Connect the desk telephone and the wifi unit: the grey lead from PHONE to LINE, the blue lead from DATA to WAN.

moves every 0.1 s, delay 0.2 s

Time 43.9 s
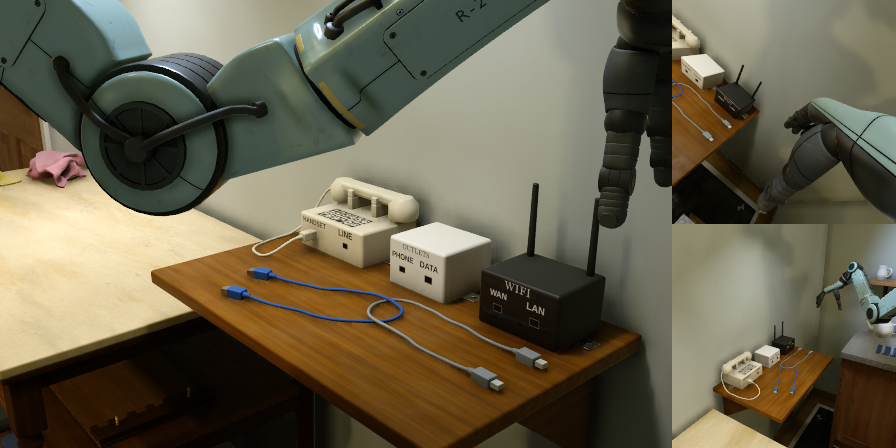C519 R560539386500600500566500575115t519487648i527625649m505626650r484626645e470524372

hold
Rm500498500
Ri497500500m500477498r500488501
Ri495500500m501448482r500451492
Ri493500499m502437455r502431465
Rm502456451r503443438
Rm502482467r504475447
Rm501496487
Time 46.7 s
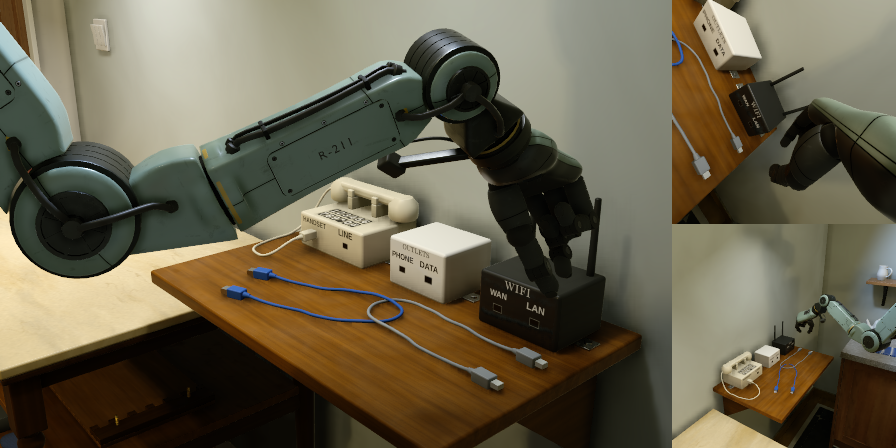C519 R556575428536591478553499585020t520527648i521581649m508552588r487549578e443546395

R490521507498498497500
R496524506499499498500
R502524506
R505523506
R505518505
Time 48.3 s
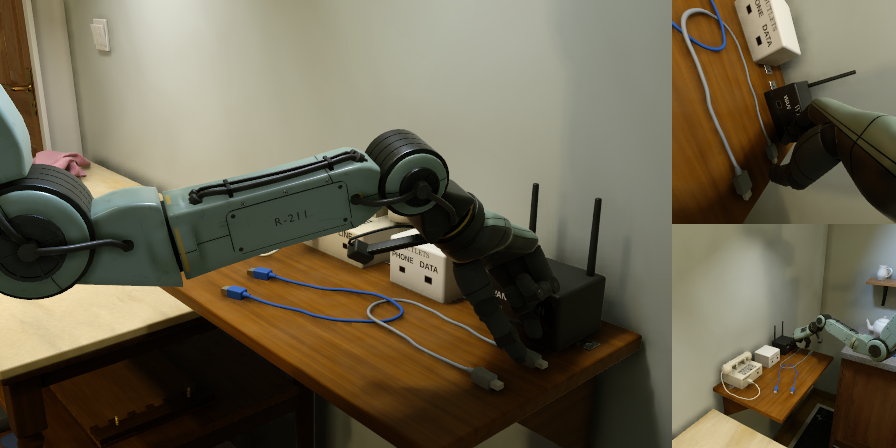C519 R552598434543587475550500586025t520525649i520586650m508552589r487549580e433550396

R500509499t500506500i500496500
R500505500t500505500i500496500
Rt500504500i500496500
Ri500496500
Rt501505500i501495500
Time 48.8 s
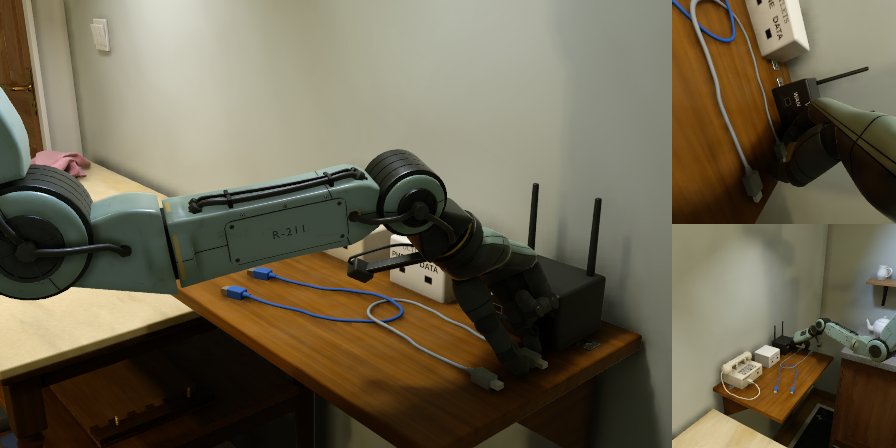C519 R552602434544586474550500586018t519531649i520583650m508552589r487549580e433550396

R500502500t501505500i501495500
Rt500505500i500495500
Ri500494500
Rt501505499i501493499r500500499
Rt501512497i502486497m500500497r500500497
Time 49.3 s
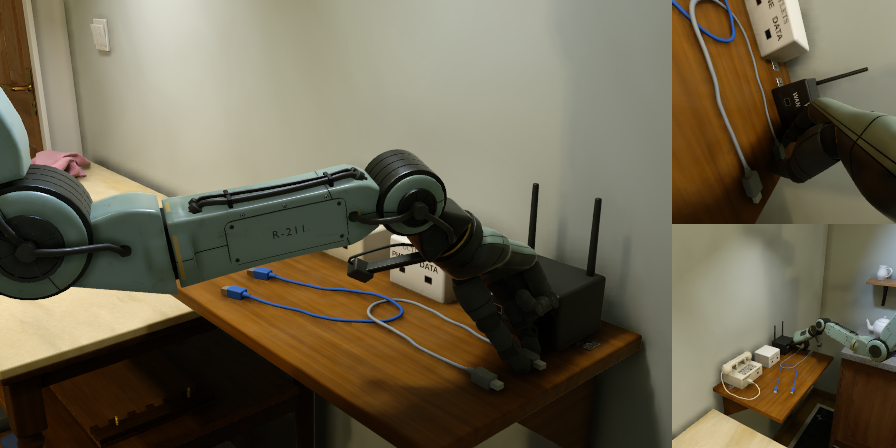C519 R552601434544586475550500586010t519537649i520579651m508552589r487549580e433550396

R500503499500501501500t500501500i501495500m500500501r500499500
Rt500501500i501497499m500500501r500500501
Rt501506498i501493498m500500498r500500499
Rt501510497i501491497r500500496
Ri502489497m500500496
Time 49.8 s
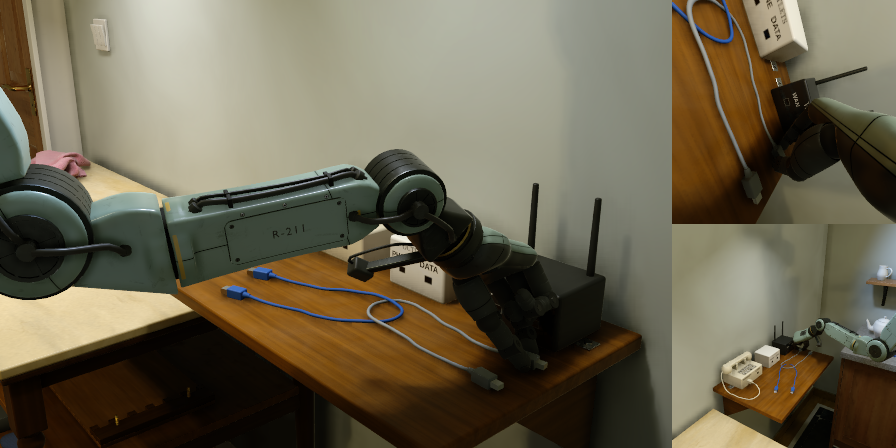C519 R552601434544586475551499586003t520541649i521574650m508552589r487548579e433550396

Rt501513496i502485495m500500496r500500496
Rt502514495i503484494m500500496r500500497
Rt502515495i503483494m500500496r500500497
R499502499i503484495m500500496r500501497
Rm500500496r500501497
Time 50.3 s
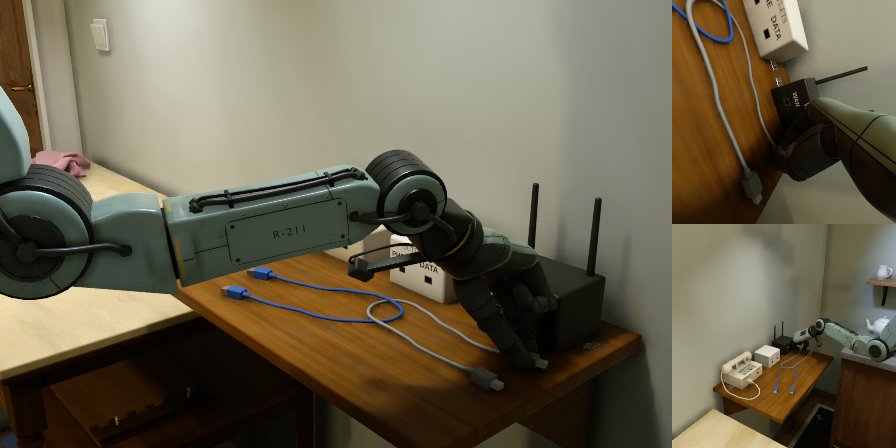C519 R552602434544586475551499586001t519543648i521572649m508553583r487548573e433550396

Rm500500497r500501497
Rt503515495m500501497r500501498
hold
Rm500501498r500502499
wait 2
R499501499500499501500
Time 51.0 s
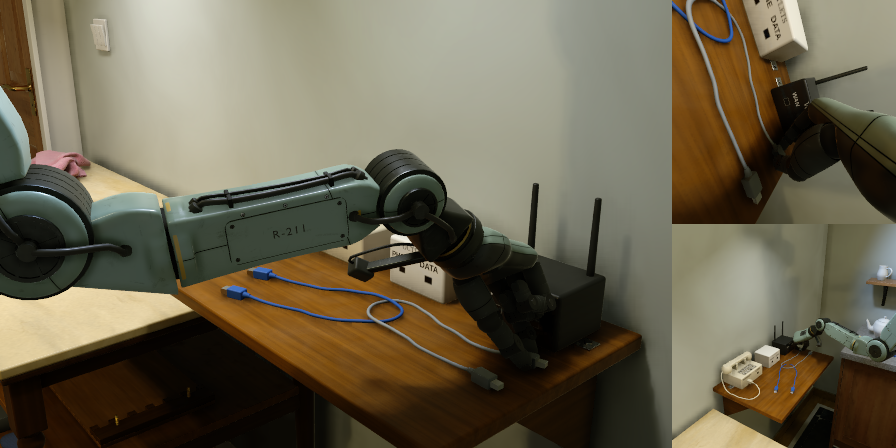C519 R552601434544586475551499586001t519543648i522572650m508554576r487551568e433550396

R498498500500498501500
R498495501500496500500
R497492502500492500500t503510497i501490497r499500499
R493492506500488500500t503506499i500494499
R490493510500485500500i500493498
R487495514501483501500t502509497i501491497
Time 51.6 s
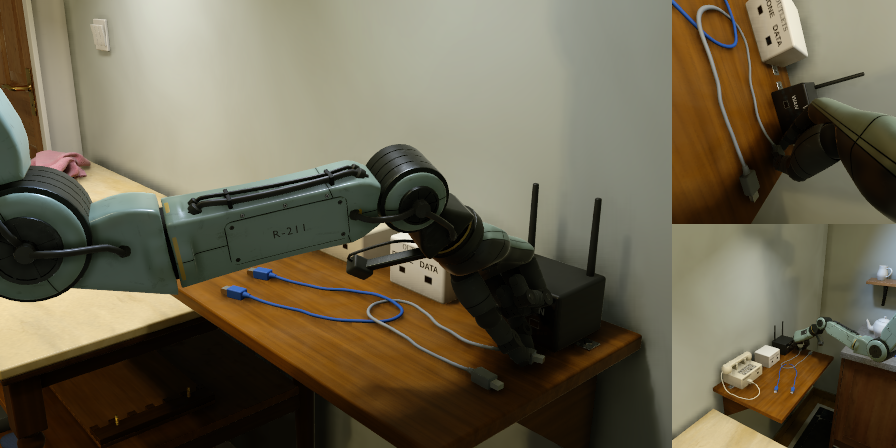C519 R551600435545587478545500590001t519543648i522572650m508554576r486552568e433550395

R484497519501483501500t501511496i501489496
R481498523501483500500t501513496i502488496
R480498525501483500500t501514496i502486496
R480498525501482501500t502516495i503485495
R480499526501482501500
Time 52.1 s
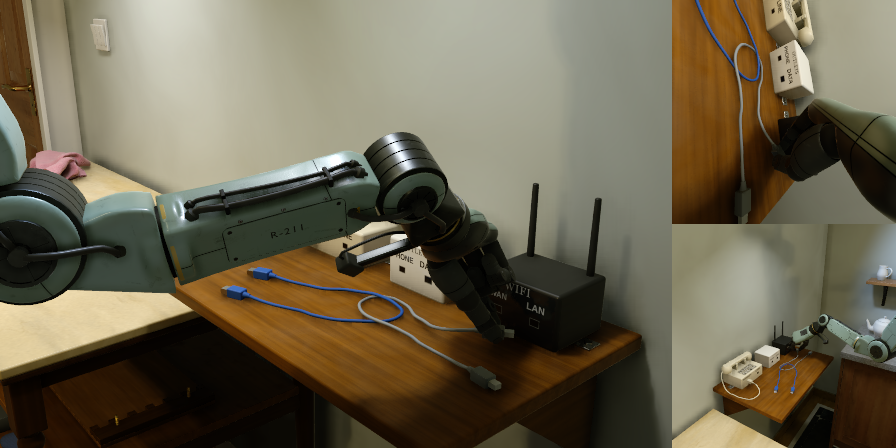C519 R543597444550587494515499599002t521542648i521572650m508554576r486552567e432551394

R480499526501483501500
R480499525501483501500
R480498525501482501500
R480498526501482501500
R481498526501483500500
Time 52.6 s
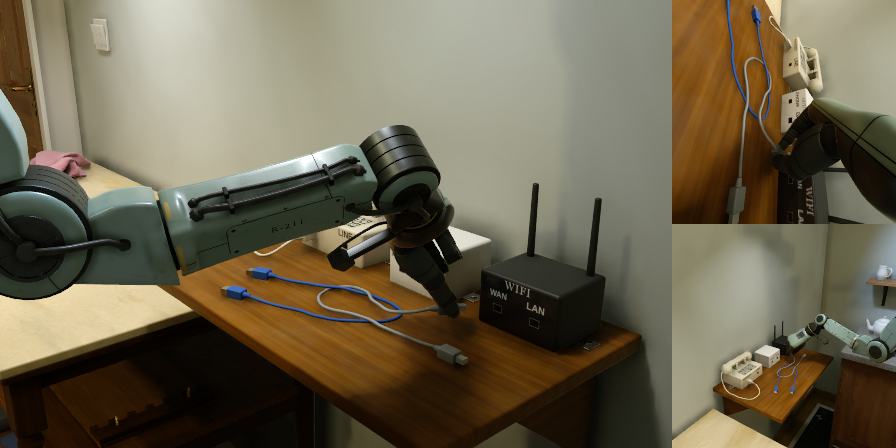C519 R531596459549587511481498598001t521543648i522572650m508554576r486552567e432550397

R481499526501483501500
R481499525501483501500
R483498525501483501500
R486500522501484501500
R491501519501485500500
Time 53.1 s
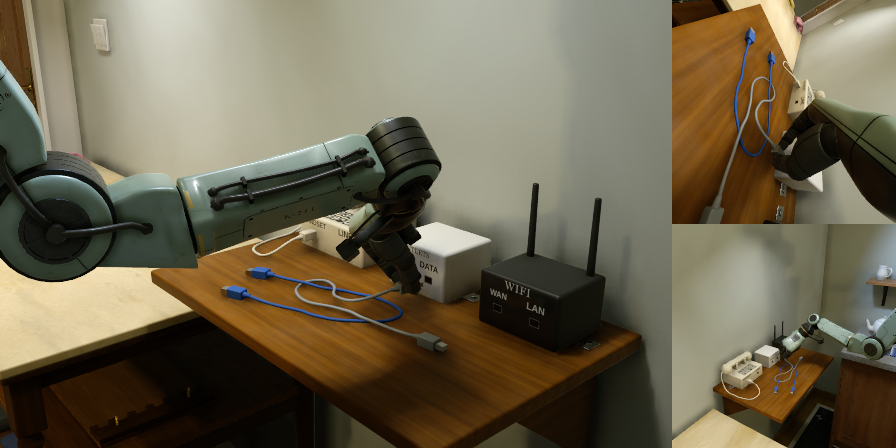C519 R519595476541587529447496585001t521543648i522572650m508554576r486552567e437547402

R496502514500489500500
R499502510500493501500
R500501506t502513496i501487496
R500501502500499500500t502507498i500493498
Rt502506498i500494498
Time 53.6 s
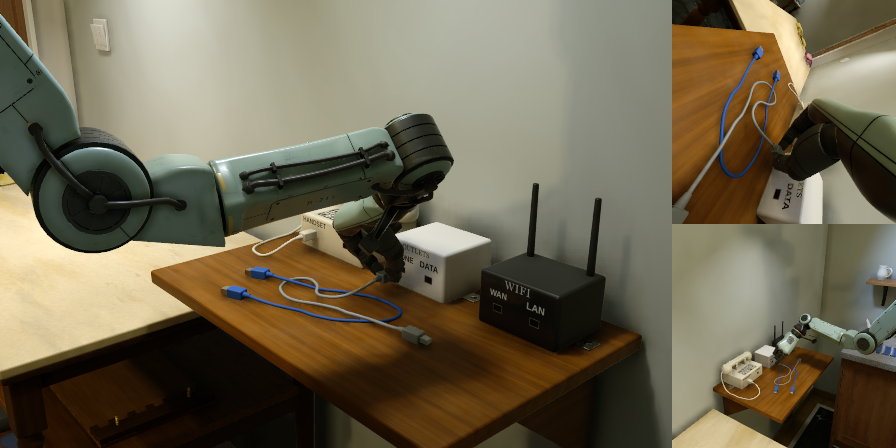C519 R515596484533586538430496572001t521543648i522572650m508554576r486552567e443544407

hold
hold
Rt501507498
hold
hold
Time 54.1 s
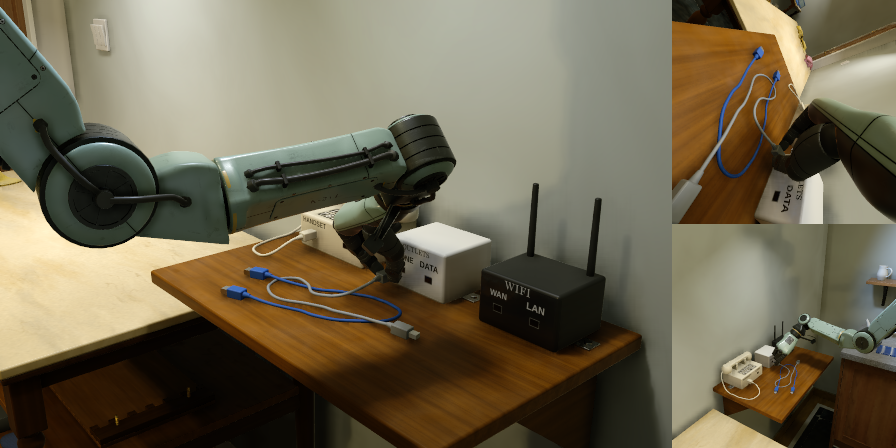C519 R515596485533586538430496571002t521542648i521572650m508554576r486552567e443543407

hold
hold
hold
hold
hold
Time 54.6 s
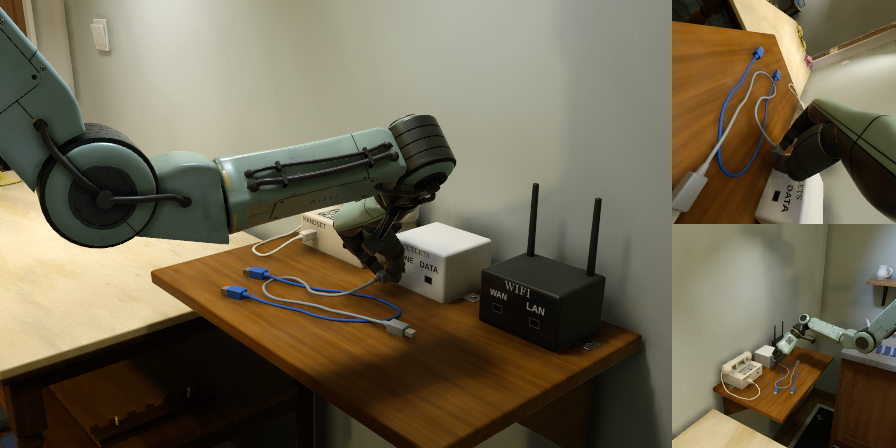C519 R515596485533586538430496571002t521542648i521572650m508554576r486552567e443543407

hold
hold
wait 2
R501499501499499501500
R502499502498499501500
R503498503498499501500
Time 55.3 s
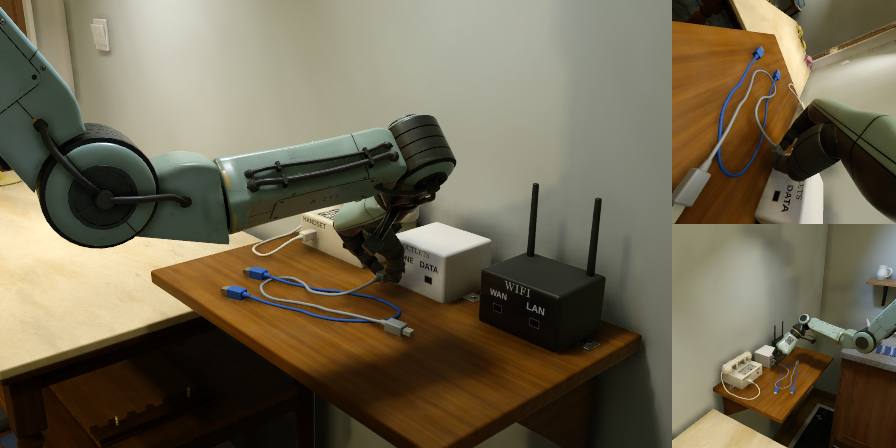C519 R515596484533587538430496571002t521542648i521572650m508554576r486552567e443543407

R502499503498499501500
R504499503
R505500504499500500500
R504500503
R503500503t499509498i501493498
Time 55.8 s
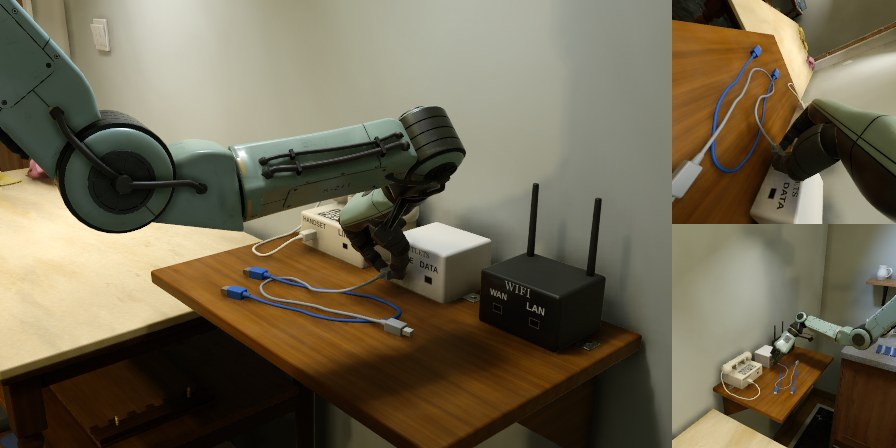C519 R517596486531588536429497570002t521542648i521572650m508554576r486552567e447541410

Rt498510497i501491497
R502500501t499512497i502489497
Rt499513495i502487496
Rt499515495i502485496
Ri502484495
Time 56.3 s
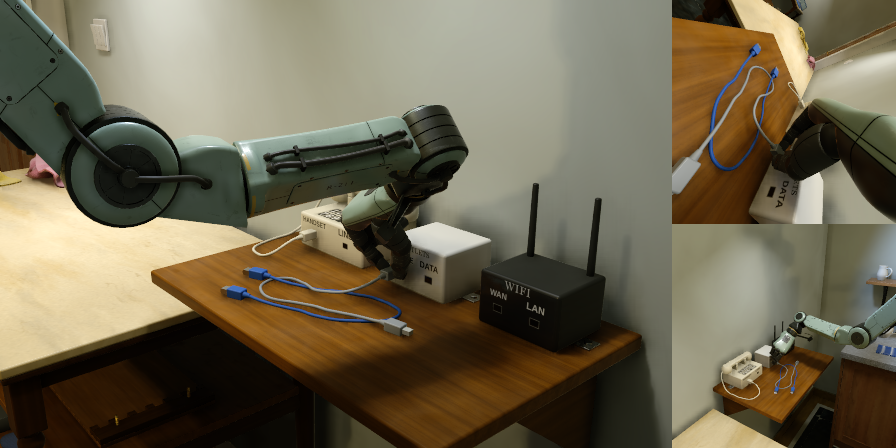C519 R517596487531588535429497570001t522543648i521573650m508554576r486552567e448540410

R500500500t500515495
R498500498
R497500497
R497500496t500510497i502490497
Rt500505498i501494498
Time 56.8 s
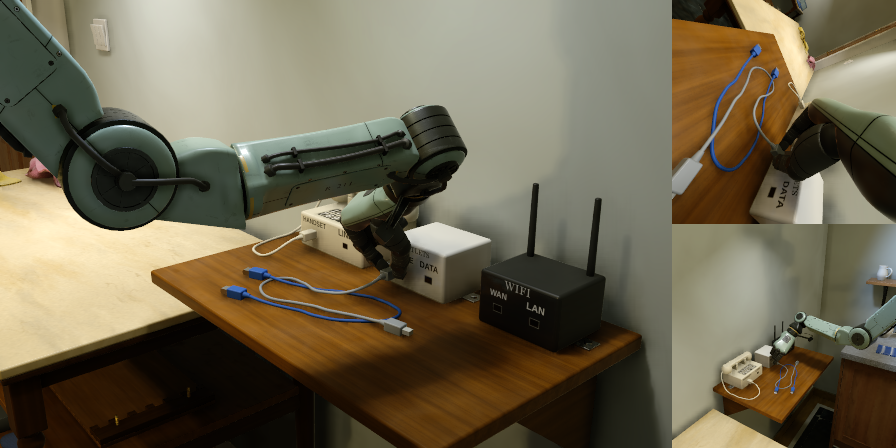C519 R517596486531588535429497570001t521543648i521572650m508554576r486552567e447540410

R499501499
hold
hold
hold
hold
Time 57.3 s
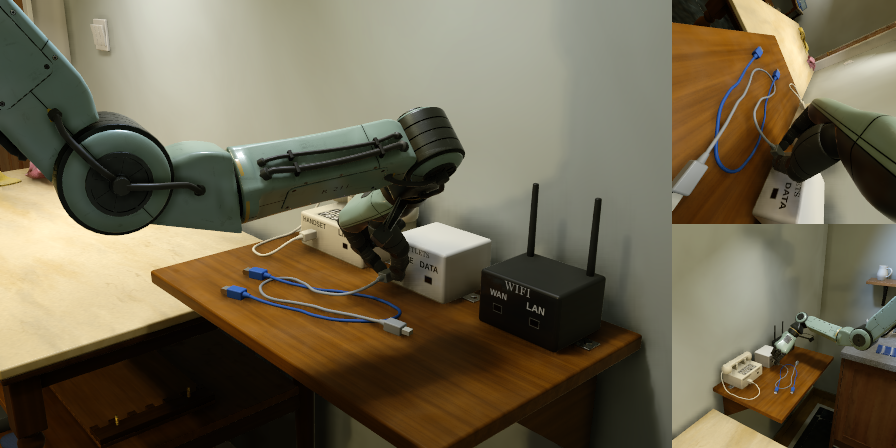C519 R516596485531588535429497570002t520542648i521572650m508554576r486552567e446541409

R500499500501503502500
R501499501502506504500
R501500501502507505500
R501500501502506504500
R501500501502503502500
R500500500501501501500
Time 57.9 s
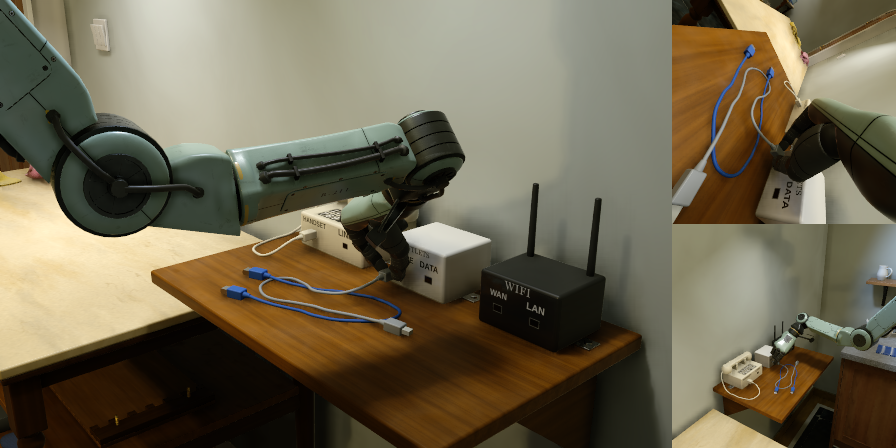C519 R516596485529589535434492575002t520542648i521572650m508554576r486552567e446541409

hold
hold
hold
hold
hold
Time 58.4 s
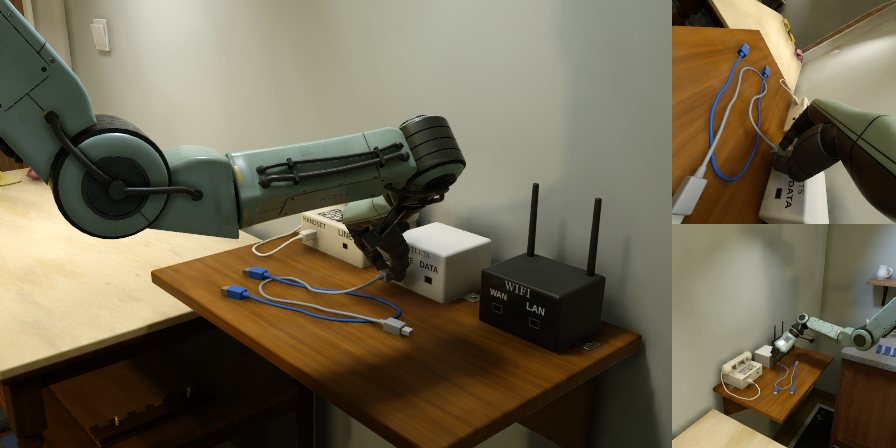C519 R516596486528589535437489577002t520542648i521572650m508554576r486552567e446541408

hold
R500500501
hold
R500499501
R501499501
R502499502
R503500503
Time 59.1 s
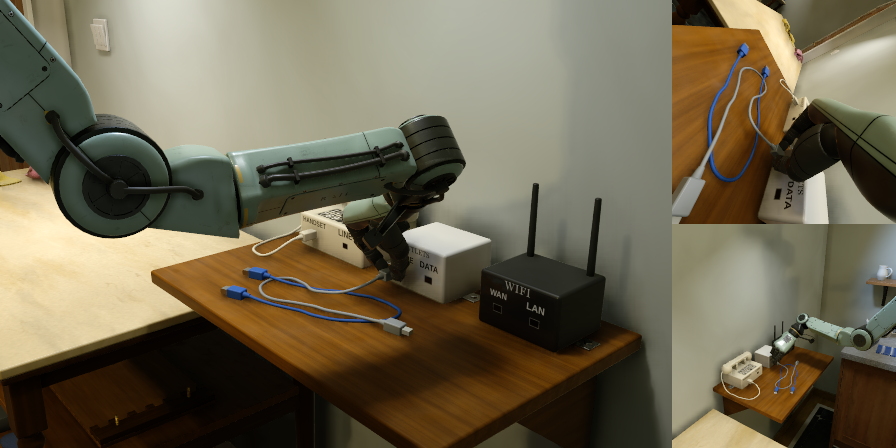C519 R517596486528589535437489577002t520542648i521572650m508554576r486552567e446541408

R503500503
R504500503500501499500t500508498
Rt500510498i501492498
Rt499512497i501490497
R501500501500500500500t500513496i502488496
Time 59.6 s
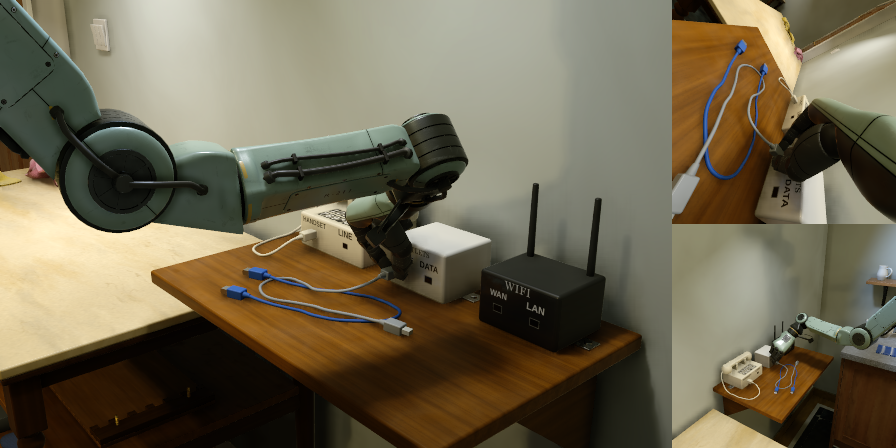C519 R518596487528589535437490577002t521542648i521572650m508554576r486552567e447540409

Rt500514495i502486495
Rt500516495i502485495
hold
R500501501500501500500
R498502501500504500500
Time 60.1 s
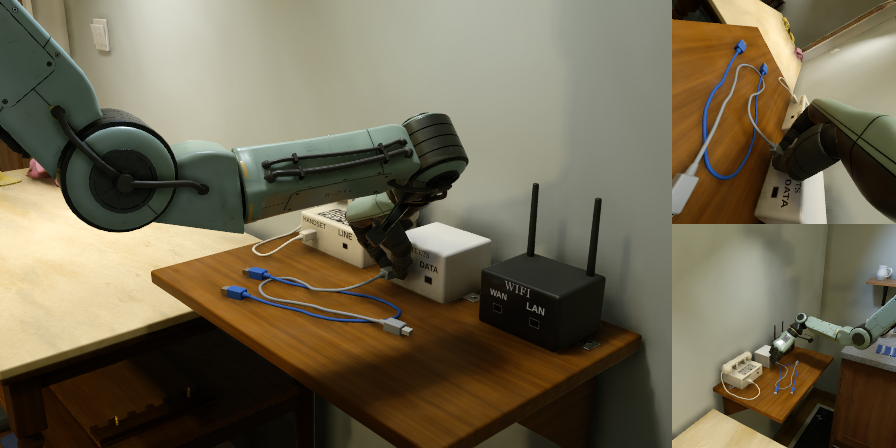C519 R518596487528589535437490577001t521542648i521572650m508554576r486552567e447540409

R494504501500508499500
R489506501500512499500
R487508500500512500500
R490508500500509500500t501513496i502487496
R495507500500506500500t500508498i501492498
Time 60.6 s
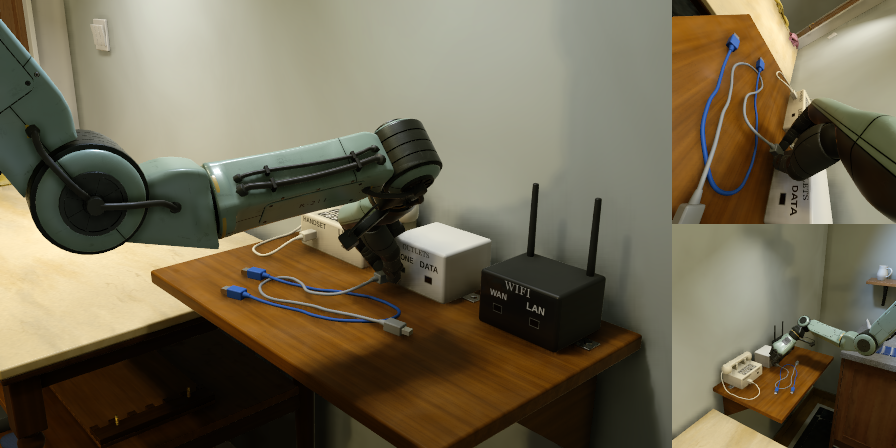C519 R515598487533589530448490585001t520543648i521572650m508554576r486552567e441545407

R499506500t500506498i501494498
R500505500500500499500t501506498
hold
hold
hold
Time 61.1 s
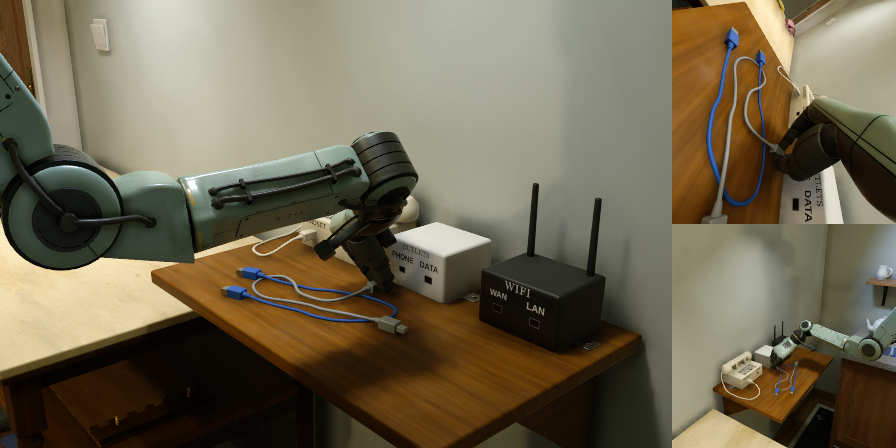C519 R513601487536589528454491588002t519542648i521573650m508554576r486552567e435548406

hold
Rt501504499i501496499
Rt500501500i500499500
Rt500499500i500501500
hold
Rt500499500i500501500
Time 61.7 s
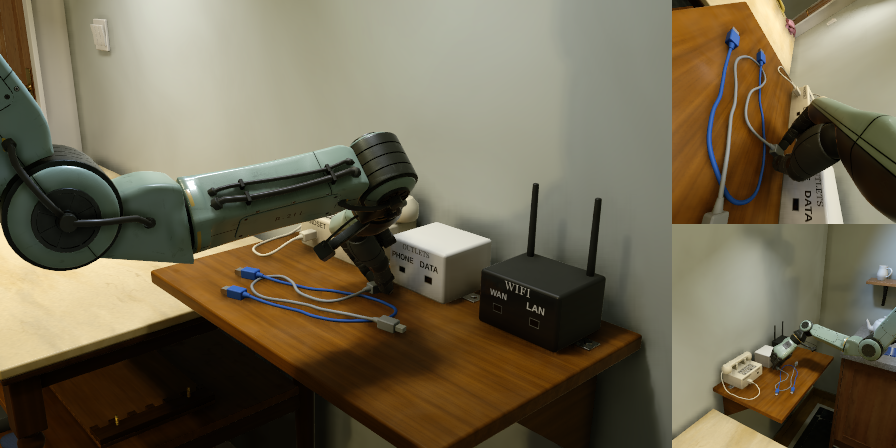C519 R513601487536589528454491588004t519541648i521573650m508554576r486552567e435548405

hold
Rt500496500i499504500
hold
hold
Rt500498500m500498503r500499504
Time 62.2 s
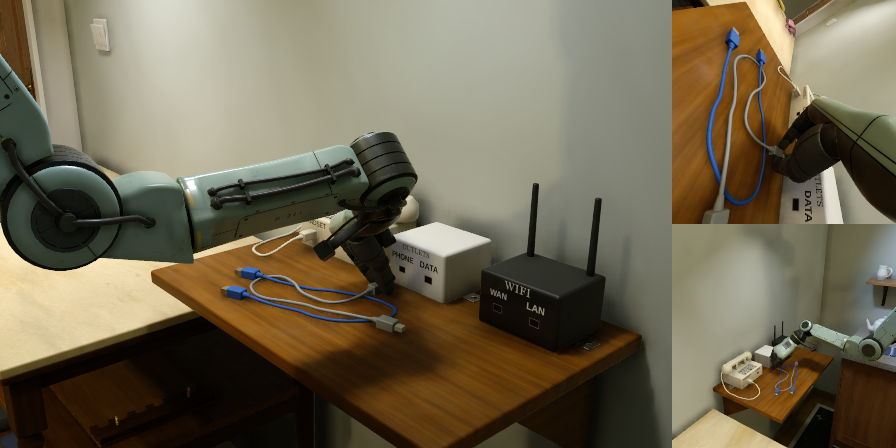C519 R513601487536589528454491588008t519538648i521576650m508554576r486552567e435548405

Rt500498500m500497505r500498506
Rm500499509r501499506
Rr501499506
Rm500501505r500499505
Rm500500503
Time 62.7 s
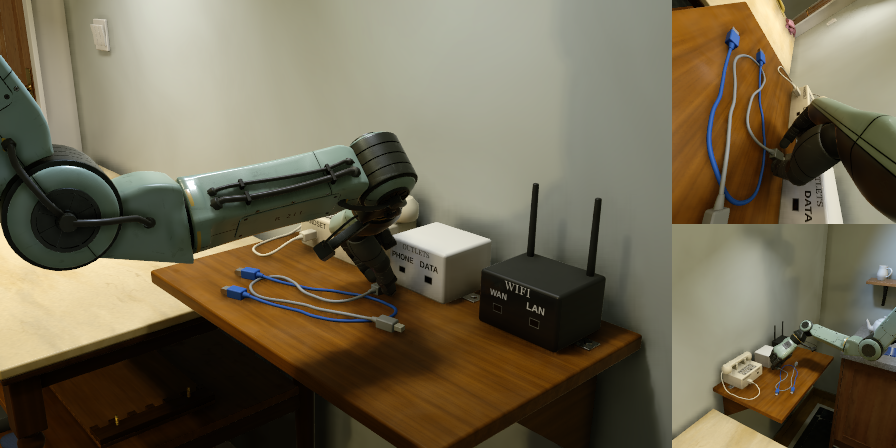C519 R513601487536589528454491588011t519535648i520578650m508552583r486550573e435548405

hold
hold
R500496500
R500493500500500501500t501499500i500501500m499501501r500500501
R499489499499502502500m499501502
R498487499497506504500t500499500r500500502
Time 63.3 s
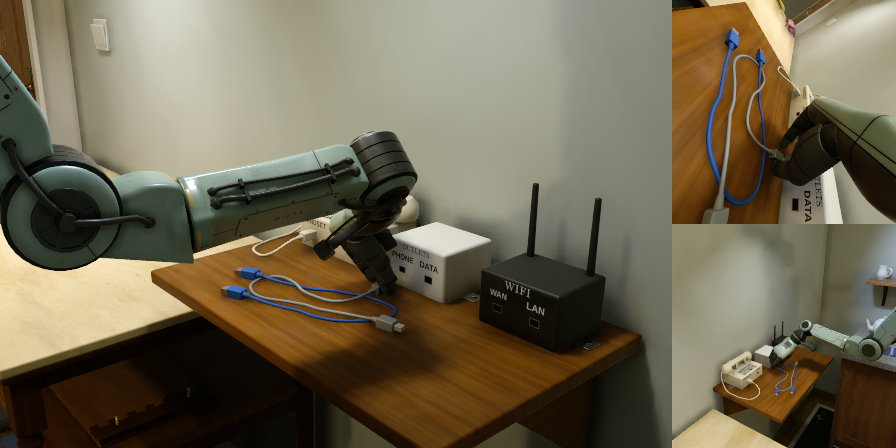C519 R513600487536589528454491588012t519534648i520578650m508552587r486549577e435548405

R496487498494510509500m500500502
R495490497492515512500
R495494497491519514500
R494497496490521516500
R494497496490523515500
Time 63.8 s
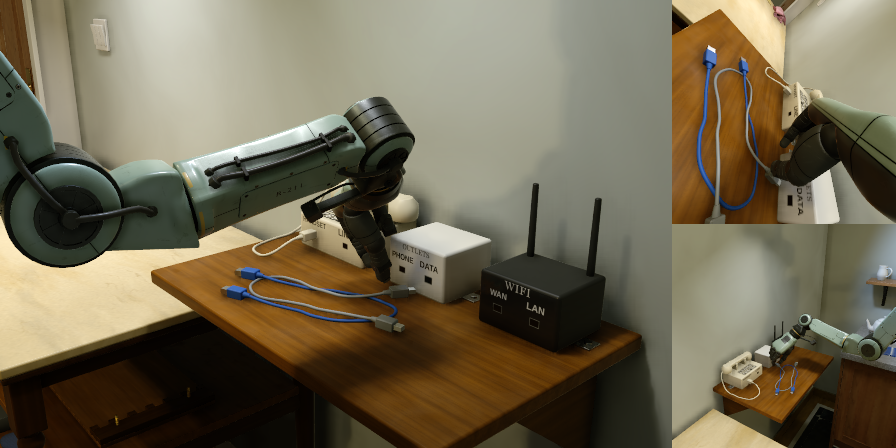C519 R511594485528595515470494595013t519533648i521580650m508552589r486549580e435548407

R494498496491525513500
R495499495491526512500
R496499496492526511500
R496498496493527509500
R497498496493528507500
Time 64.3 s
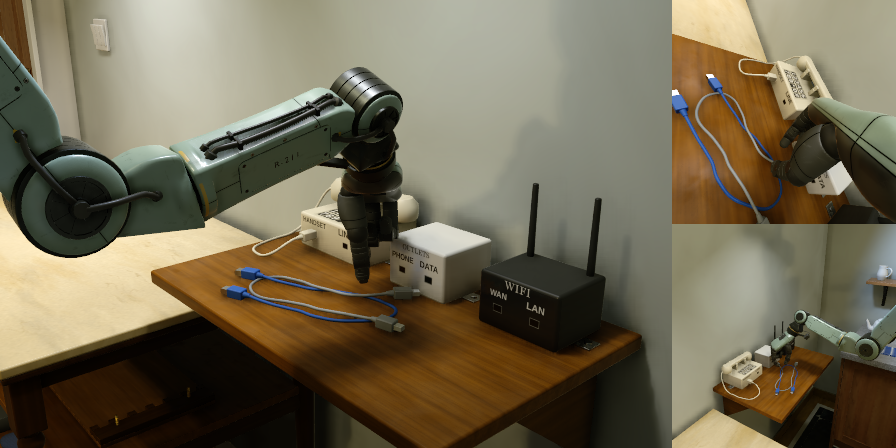C519 R507593482501600490515509598013t519533648i521580650m508552589r486549580e435546410

R497499497494528506500
R498499497495528504500
R498499497496529503500
R499499498497529501500
R500499499498529500500
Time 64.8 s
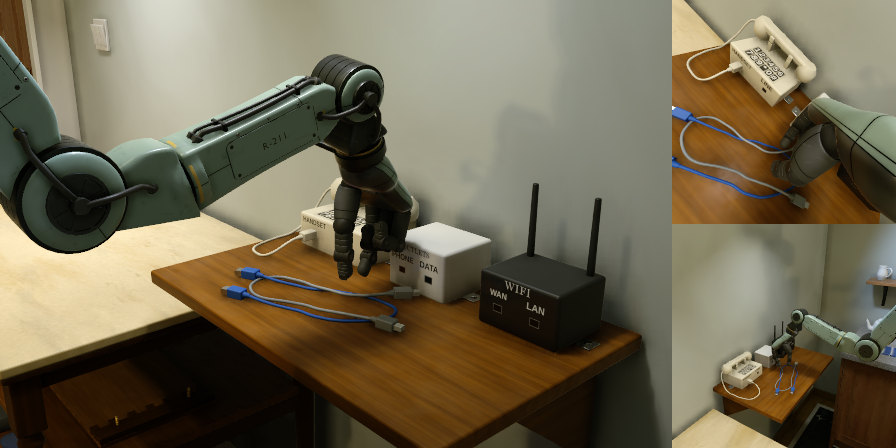C519 R504593479480597484561525575013t519533648i521580650m508552589r486549580e433547412

R500499499499529499500
R500498499500529497500
R501498500501529495500
R502499500502529494500
R502499501503528494500
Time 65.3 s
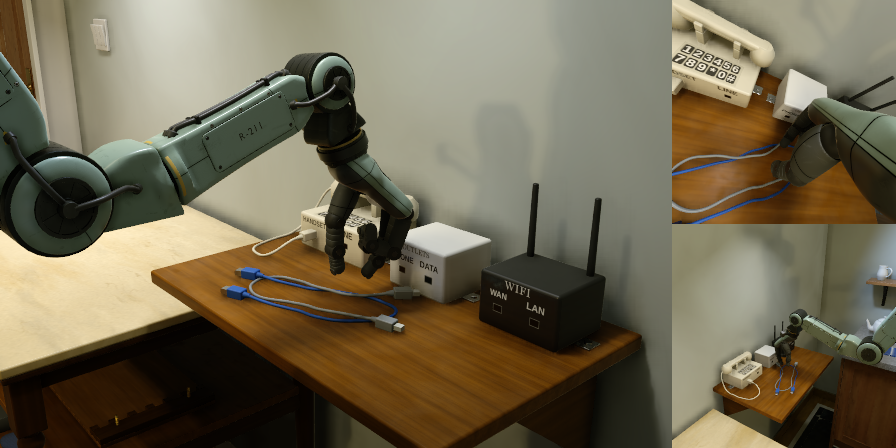C519 R504592479474597496592526529013t519533648i521580650m508552589r486549580e429548413

R502498502505528492500
R503499502506528491500
R502499503507526490500
R503499503507526489500
R503500503509526488500
